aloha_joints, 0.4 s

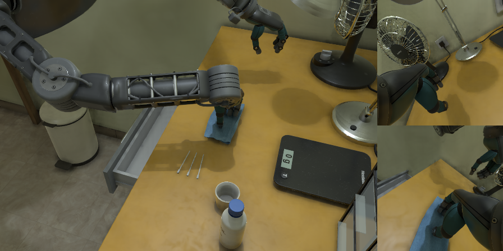R joints 69 14 -62 52 94 -79 -68, 630 -42 915, 0 0 -100, -13 99 0, 38, tips 15 20 124, 21 73 125, 4 73 125, -13 73 121. L joints 66 26 -58 89 20 -101 69, 664 182 1023, 9 13 -99, -86 -49 -14, 37, tips 15 -20 124, 21 -73 126, 4 -73 126, -12 -73 122. Torso joints 332. Base. Camera 865 -679 1561, -34 62 -71, 88 48 0
[1.151, 0.456, -1.006, 1.551, 0.357, -1.767, 1.196, 0.39, 0.015, -0.020, 0.124, 0.021, -0.073, 0.126, 0.004, -0.073, 0.126, -0.012, -0.073, 0.122, 1.201, 0.252, -1.083, 0.906, 1.643, -1.384, -1.195, 0.40, 0.015, 0.020, 0.124, 0.021, 0.073, 0.125, 0.004, 0.073, 0.125, -0.013, 0.073, 0.121, 0.332, 0.000, 0.000, 0.000]

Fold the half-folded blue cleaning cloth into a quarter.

[1.150, 0.456, -1.006, 1.553, 0.357, -1.768, 1.196, 0.39, 0.015, -0.020, 0.124, 0.021, -0.072, 0.126, 0.004, -0.073, 0.126, -0.012, -0.074, 0.122, 1.197, 0.252, -1.083, 0.904, 1.640, -1.381, -1.197, 0.29, 0.015, 0.025, 0.124, 0.021, 0.068, 0.125, 0.004, 0.069, 0.125, -0.013, 0.068, 0.121, 0.332, 0.000, 0.000, 0.000]
